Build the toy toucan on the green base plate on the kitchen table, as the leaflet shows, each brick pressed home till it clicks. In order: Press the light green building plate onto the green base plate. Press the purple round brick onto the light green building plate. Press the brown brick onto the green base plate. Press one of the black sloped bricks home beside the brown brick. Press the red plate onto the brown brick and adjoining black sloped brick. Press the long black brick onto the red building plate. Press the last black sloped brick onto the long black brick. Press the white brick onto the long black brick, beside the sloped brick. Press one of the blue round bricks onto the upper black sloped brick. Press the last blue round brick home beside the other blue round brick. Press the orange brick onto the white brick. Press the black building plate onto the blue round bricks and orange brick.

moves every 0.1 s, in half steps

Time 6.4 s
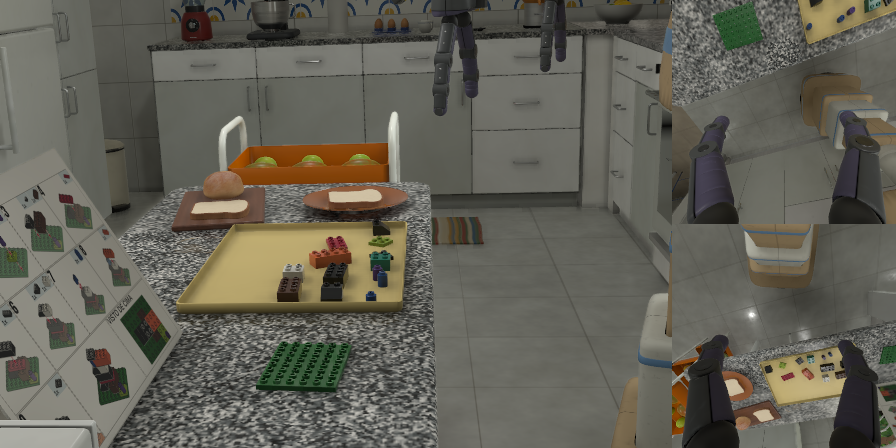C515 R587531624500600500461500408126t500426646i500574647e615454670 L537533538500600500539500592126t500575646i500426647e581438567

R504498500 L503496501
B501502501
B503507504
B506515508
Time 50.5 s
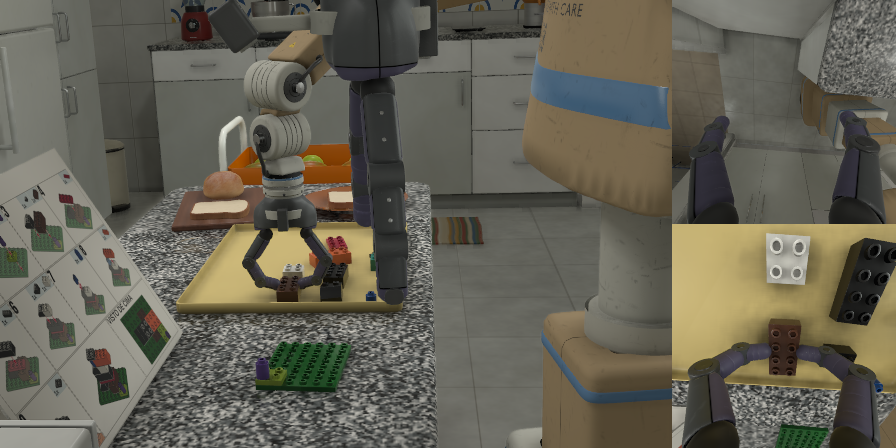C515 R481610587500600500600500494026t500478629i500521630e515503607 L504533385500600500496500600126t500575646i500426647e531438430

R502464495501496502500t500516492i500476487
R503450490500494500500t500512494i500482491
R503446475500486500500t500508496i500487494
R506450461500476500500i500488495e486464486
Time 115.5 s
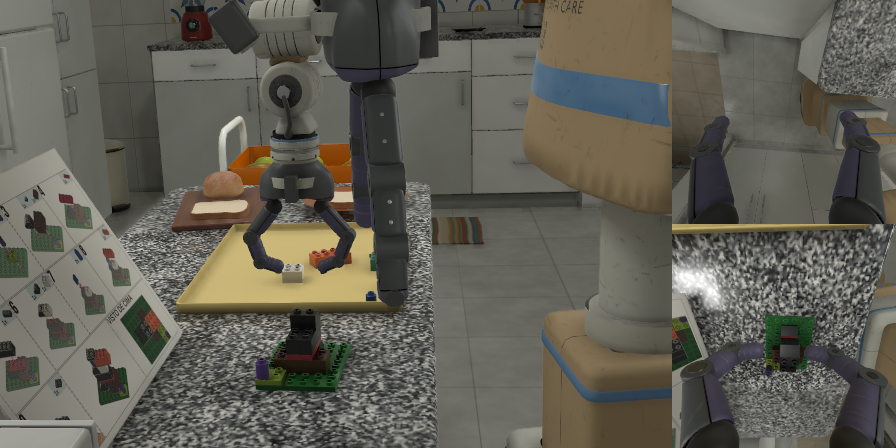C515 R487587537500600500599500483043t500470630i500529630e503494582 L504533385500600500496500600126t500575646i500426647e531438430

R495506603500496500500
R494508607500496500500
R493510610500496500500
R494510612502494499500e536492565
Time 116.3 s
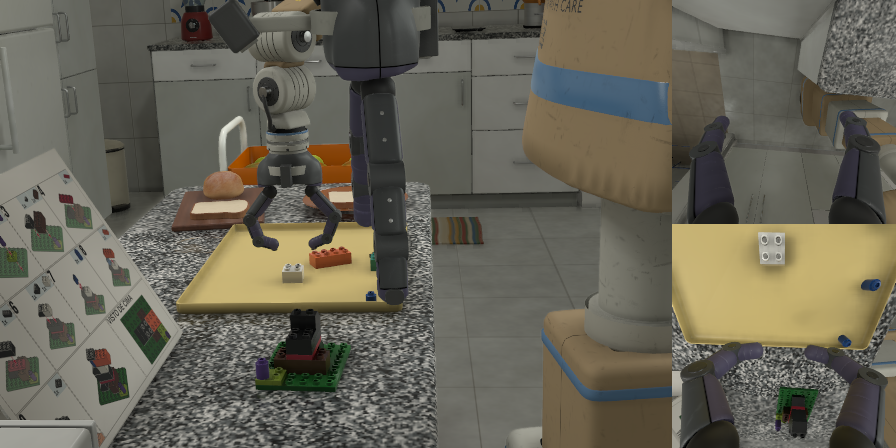C515 R483593581500600499599499490043t500470630i500529630e518494611 L504533385500600500496500600126t500575646i500426647e531438430

R496518600
R496520589501496502500
R497524574
R496524557
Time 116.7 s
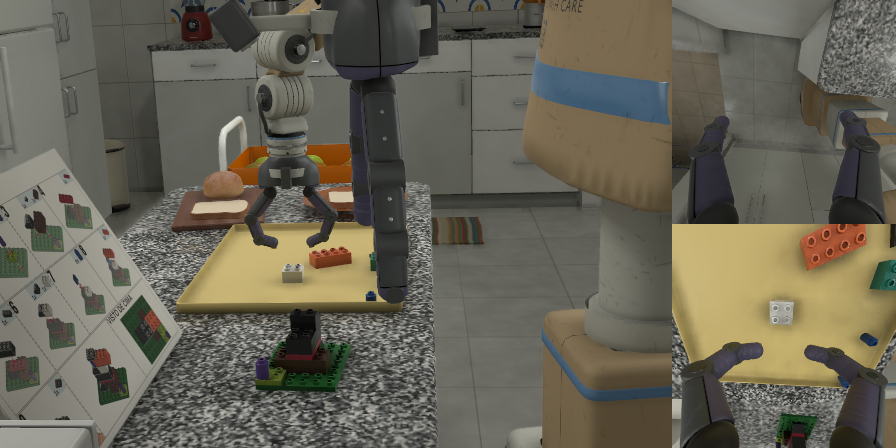C515 R482598602500600499600500493043t500470630i500529630e523496617 L504533385500600500496500600126t500575646i500426647e531438430

R497528542
R500530528
R501526514
R501516504
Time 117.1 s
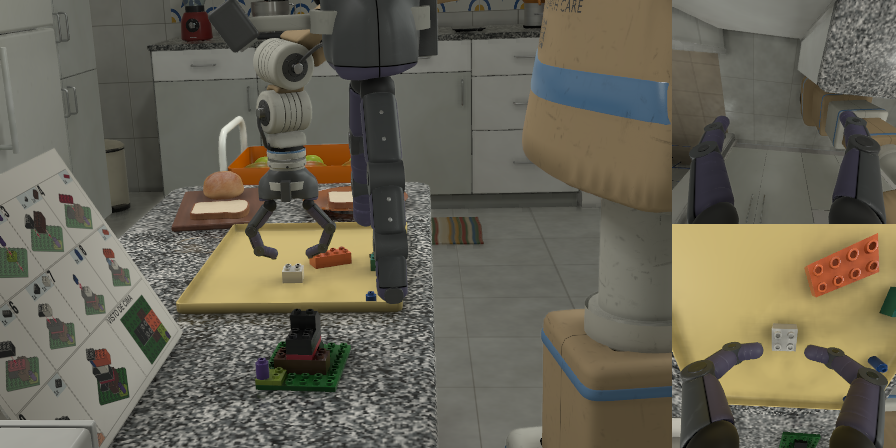C515 R481604607500600500600500493043t500470630i500529630e523499617 L504533385500600500496500600126t500575646i500426647e531438430

R502508499
hold
hold
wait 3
R502494495
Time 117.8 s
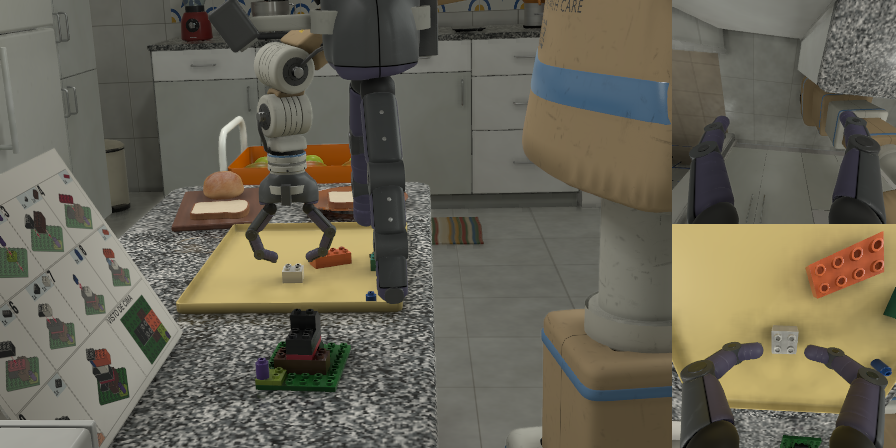C515 R481605607500600500600500493043t500470630i500529630e523500617 L504533385500600500496500600126t500575646i500426647e531438430

hold
hold
hold
R502506499
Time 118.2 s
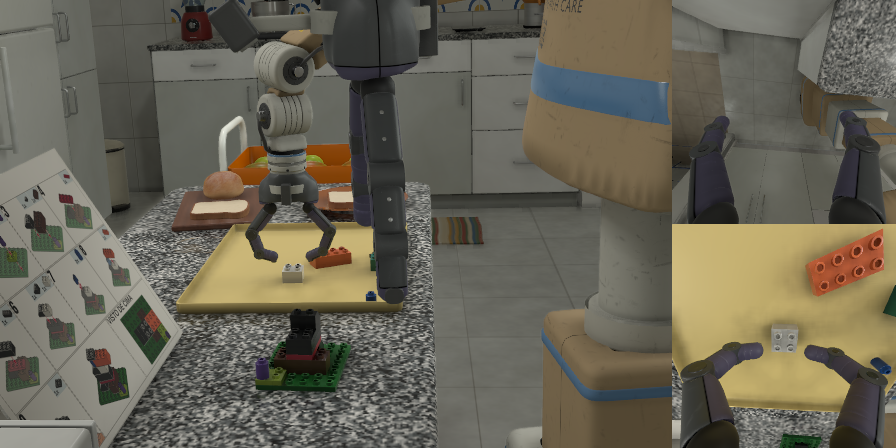C515 R481605607499600500600501493043t500470630i500529630e523500617 L504533385500600500496500600126t500575646i500426647e531438430

R502514499
R502520499
R502520499
R502516499
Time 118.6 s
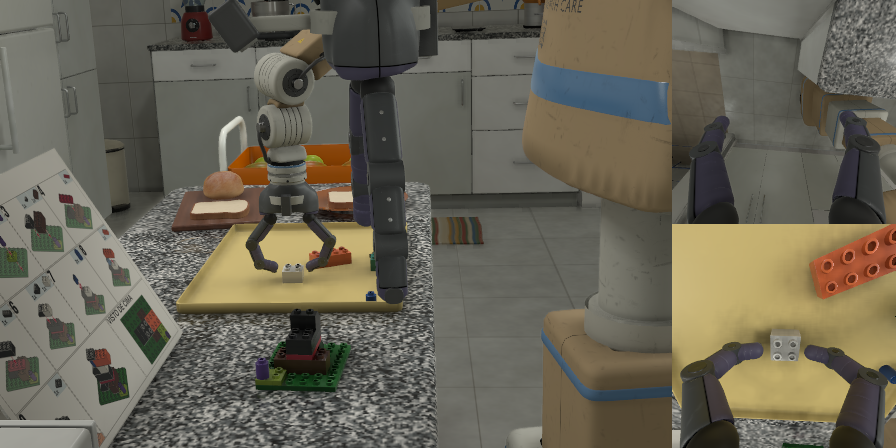C515 R481610607500600500600500493043t500470630i500529630e522503615 L504533385500600500496500600126t500575646i500426647e531438430

R502508499
R502502499
hold
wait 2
Rt500506500i500496500
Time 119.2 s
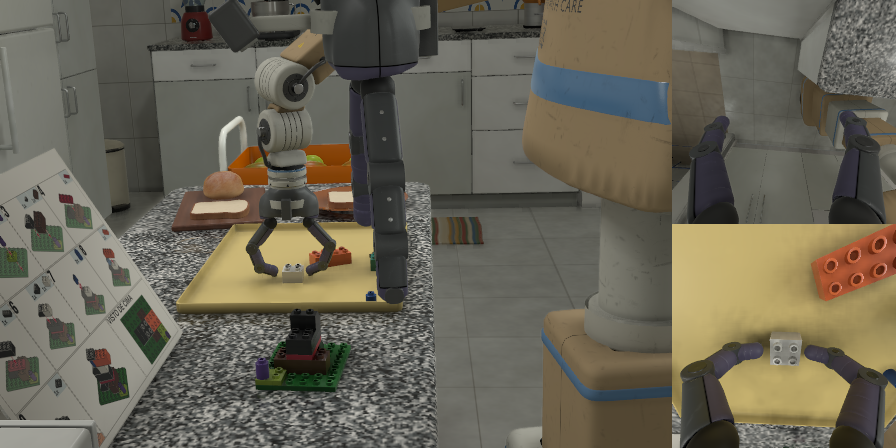C515 R481611607500600500600500493043t500470630i500529630e522504614 L504533385500600500496500600126t500575646i500426647e531438430

hold
Rt500505500i500496500
Rt500503500i500496500
Ri500496500
